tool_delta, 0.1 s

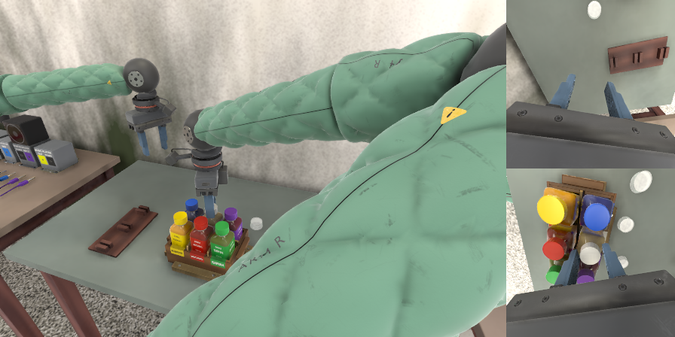R -99 420 523, 0 100 -1, -7 1 100, 39. L -288 349 712, 0 100 0, -66 0 -75, 50. Camera 556, 1 50 86, 100 -2 0

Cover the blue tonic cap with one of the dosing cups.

R500500492500500500507 L500500500
